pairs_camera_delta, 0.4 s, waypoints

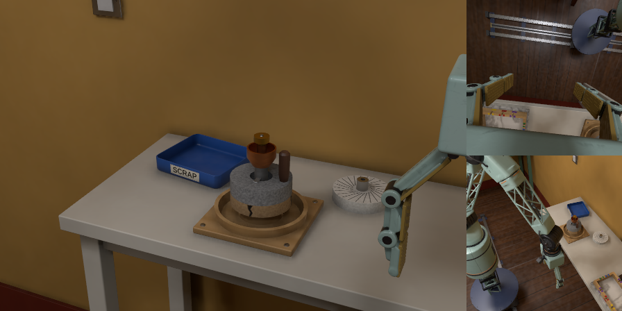R 264 139 678, 1 90 44, -91 -18 38, 161. Camera 661, -1 -90 -44

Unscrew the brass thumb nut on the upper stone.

position x=-30 y=-31 z=+64 rotation rx=+0.0 ry=+8.1 rz=+3.8 grip=-69
